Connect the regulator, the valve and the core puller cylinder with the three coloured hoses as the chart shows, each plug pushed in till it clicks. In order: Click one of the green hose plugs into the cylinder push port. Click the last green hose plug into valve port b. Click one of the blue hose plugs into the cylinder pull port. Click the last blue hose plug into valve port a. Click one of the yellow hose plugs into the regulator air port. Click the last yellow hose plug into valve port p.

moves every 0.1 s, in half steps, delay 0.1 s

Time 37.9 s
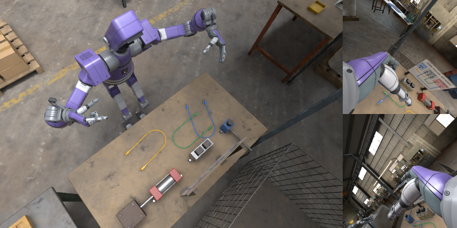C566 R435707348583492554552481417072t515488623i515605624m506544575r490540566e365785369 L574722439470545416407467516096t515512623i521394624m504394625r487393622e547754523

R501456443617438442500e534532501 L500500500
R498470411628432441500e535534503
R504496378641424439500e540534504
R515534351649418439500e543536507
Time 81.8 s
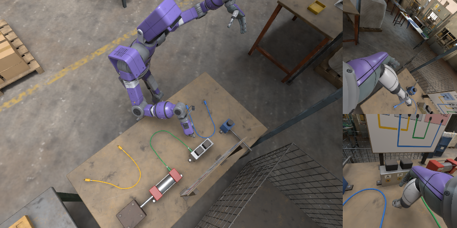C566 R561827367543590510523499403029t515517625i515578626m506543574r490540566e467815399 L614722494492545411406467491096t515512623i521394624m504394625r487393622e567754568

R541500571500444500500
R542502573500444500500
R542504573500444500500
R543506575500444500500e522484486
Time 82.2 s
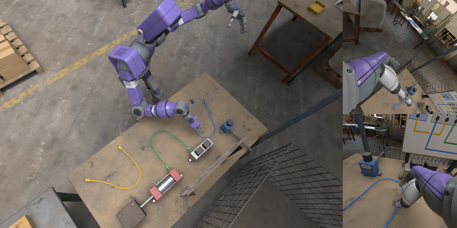C566 R569827382535590525559499420029t515517625i515578626m506543574r490540566e469813397 L614721494492545411406467491096t515512623i521394624m504394625r487393622e567754568

R544508574502444499500
R545508571502444499500
R544510569500444500500
R543512568500444500500
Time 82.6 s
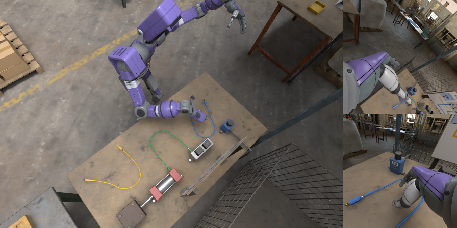C566 R578829398522590537586499449029t515517625i515578626m506543574r490540566e476810395 L614721494492545411406467491096t515512623i521394624m504394625r487393622e567754568

R540514567500444500500
R540516567500444500500
R537518562500444500500
R535520556500444500500
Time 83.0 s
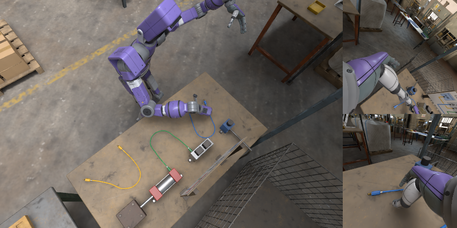C566 R585832412506591542599500487029t515517625i515578626m506543574r490540566e488805397 L614721494492545411406467491096t515512623i521394624m504394625r487393622e567754568

R527520547500450500500
R523520540500454500500
R517516530499464498500
R510510520499476498500
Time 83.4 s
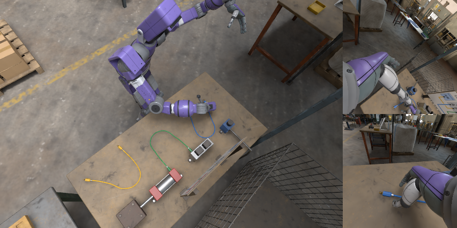C566 R590836421491590541597500522029t515517625i515578626m506543574r490540566e499798401 L614722494492545411406467491096t515512623i521394624m504394625r487393622e567754568

R504506510500488500500
hold
hold
hold
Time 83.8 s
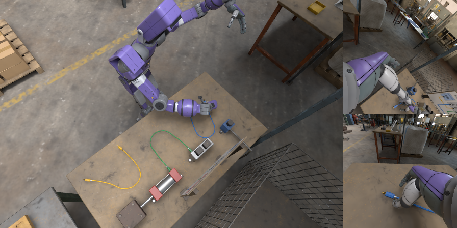C566 R591837423488591541595500530029t515517625i515578626m506543574r490540566e502797402 L614721494492545411406467491096t515512623i521394624m504394625r487393622e567754568

R499508506t500505500i500494500
R496518512497502499500
R493526519t500505500i500494500
R493530519498502501500t500505500i500494500
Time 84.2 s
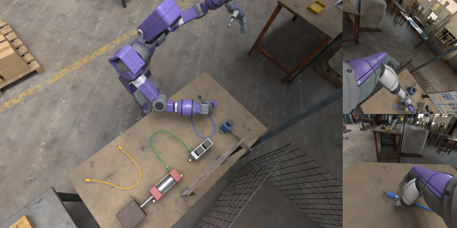C566 R590840425488591540596500529022t515521625i515573626m506543574r490540566e500799403 L614722494492545411406467491096t515512623i521394624m504394625r487393622e567754568

R496530517t500505500i500494500
R498526511t500505500i500494500
R499518506t500506500i500494500
R498512501t500506500i500494500
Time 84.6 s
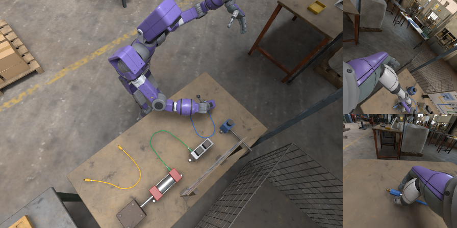C566 R590846428488591540596500529013t515527625i515566626m506543574r490540566e500801405 L614722494492545411406467491096t515512623i521394624m504394625r487393622e567754568

Rt500506500i501493500
Rt500506500i501493500
Rt500506500i501493500
Rt500507498i501493498
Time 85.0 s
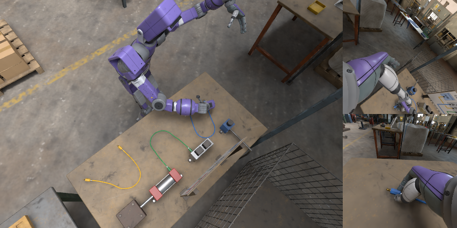C566 R590846428488591540596500529004t515532625i516560627m506543574r490540566e500801405 L614721494492545411406467491096t515512623i521394624m504394625r487393622e567754568

Rt501520493i503480492m500500498r500500498
Rt504531486i506469484m500500497r500500497
Rt504535482i506467481
Rt504536482i507465481m500500497r500500497
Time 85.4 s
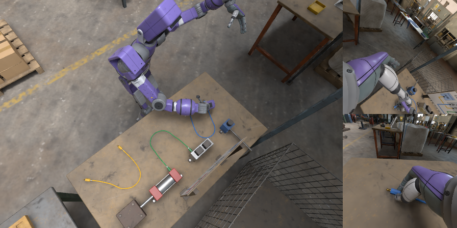C566 R590846428488591540596500529002t515534625i516558626m506543572r490540563e500801405 L614722494492545411406467491096t515512623i521394624m504394625r487393622e567754568

R500494500t503529488i505472487m500500497r500500497
R500484500t502520493i503479492m500500497
R500470500t502517494i502482493m500500497r500500497
R500460500m500500497
